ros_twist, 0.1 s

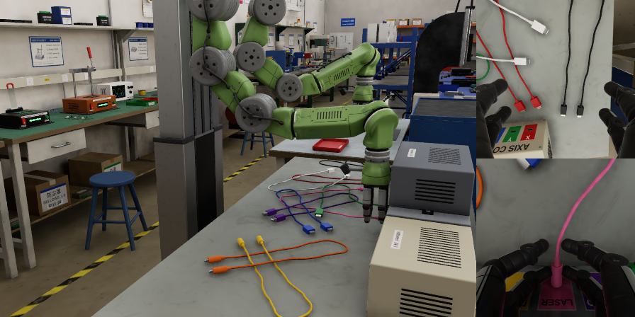R 509 -150 47, 3 0 -100, -3 100 0, 13, tips 19 -15 146, 18 15 147, -18 14 147, -18 -12 146. L 386 395 183, 0 0 -100, 17 99 0, 112, tips 18 64 147, 18 -64 147, -18 -64 147, -18 64 147. Base. Camera 622 -1276 487, -39 88 -25, 92 40 -2

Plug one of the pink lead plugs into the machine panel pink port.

right_twist: {linear: {x: -0.002, y: 0.001, z: 0.010}, angular: {x: 0.00, y: 0.00, z: 0.00}}
right_gripper: {position: 0.018}
right_thumb: {thumb_x: 0.000, thumb_y: 0.000, thumb_z: 0.000}
right_index: {index_x: 0.000, index_y: 0.000, index_z: 0.000}
right_middle: {middle_x: 0.000, middle_y: 0.010, middle_z: 0.000}
right_ring: {ring_x: 0.000, ring_y: 0.000, ring_z: 0.000}
left_twist: {linear: {x: 0.117, y: -0.188, z: -0.031}, angular: {x: 0.02, y: -0.03, z: -0.71}}
left_gripper: {position: 0.097}
left_thumb: {thumb_x: 0.000, thumb_y: -0.016, thumb_z: 0.000}
left_index: {index_x: 0.000, index_y: 0.041, index_z: 0.000}
left_middle: {middle_x: 0.000, middle_y: 0.041, middle_z: 0.000}
left_ring: {ring_x: 0.000, ring_y: -0.041, ring_z: 0.000}
cmd_vel: {linear: {x: 0.000, y: 0.000}, angular: {z: 0.00}}
